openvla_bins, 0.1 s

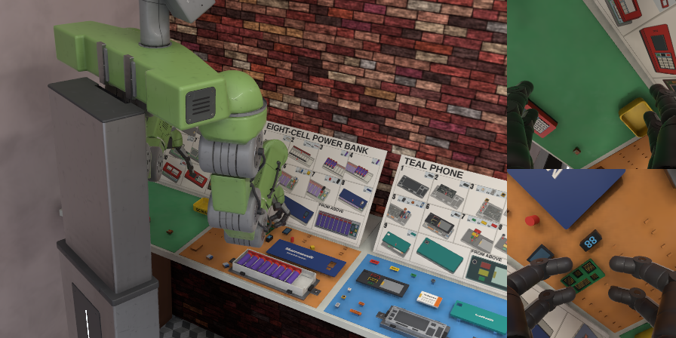R 38 173 1894, -5 86 51, -95 12 -30, 36, tips 18 -26 131, 18 26 131, -18 26 131, -18 -26 131. L -277 6 2026, -4 90 44, 96 -10 27, 126, tips 18 74 147, 18 -74 147, -18 -74 147, -18 74 147. Base. Camera 1029, 4 -89 -45

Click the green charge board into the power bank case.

128 127 130 128 140 134 72 128 128 128 128 128 128 128 128 128 128 128 128 128 128 128 128 128 128 255 128 128 128 128 128 128 128 128 128 128 128 128 128 128 128
